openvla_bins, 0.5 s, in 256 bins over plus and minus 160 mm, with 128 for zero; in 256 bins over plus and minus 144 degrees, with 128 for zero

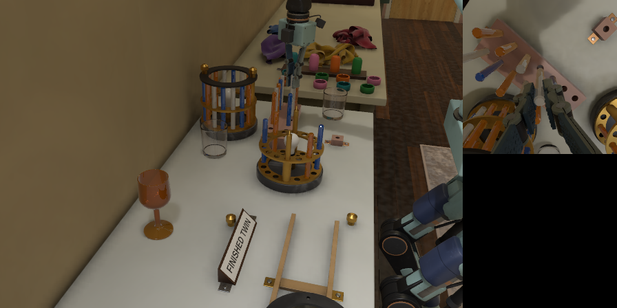R 189 -226 1364, 0 86 51, 66 38 -64, 12. Base. Camera 669, 0 -86 -51

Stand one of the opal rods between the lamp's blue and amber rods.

131 58 52 128 126 126 0 128 128 128
